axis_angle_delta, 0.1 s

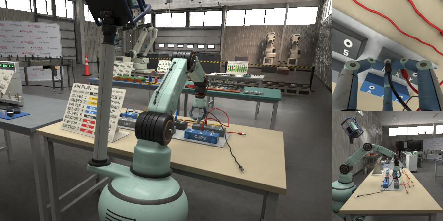R 573 7 76, 0 0 -100, -3 -100 0, 20, tips 0 -18 133, 16 9 133, -16 9 132. Base. Camera -805 -393 510, 88 40 -25, 42 -91 3

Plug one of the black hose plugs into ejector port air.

gripper: 1.3; thumb: 0.0 0.4 0.0; index: -0.4 -0.2 0.0; middle: 0.4 -0.2 0.0
base: 0.0 0.0 0.0
